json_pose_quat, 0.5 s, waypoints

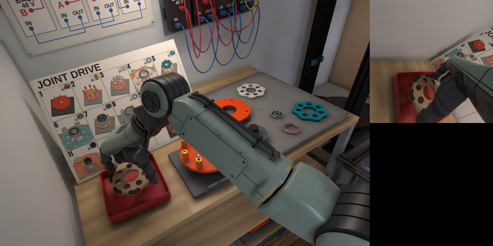R 571 249 67, 1 1 -100, 74 68 2, 69, tips 20 -5 149, 20 112 150, 8 54 75, -13 51 67. Base. Camera 155 265 504, 72 -31 -62, -48 -87 -11
{"arm": {"position": [0.571, 0.249, 0.067], "rotation": [0.002, 0.402, 0.916, 0.008], "gripper": 0.069, "thumb": [0.020, -0.005, 0.149], "index": [0.020, 0.112, 0.150], "middle": [0.008, 0.054, 0.075], "ring": [-0.013, 0.051, 0.067]}, "base": [0.000, 0.000, 0.000]}

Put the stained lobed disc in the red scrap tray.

{"arm": {"position": [0.569, 0.252, 0.037], "rotation": [0.003, 0.402, 0.916, 0.009], "gripper": 0.054, "thumb": [0.019, 0.008, 0.151], "index": [0.020, 0.101, 0.151], "middle": [0.008, 0.053, 0.076], "ring": [-0.013, 0.051, 0.068]}}
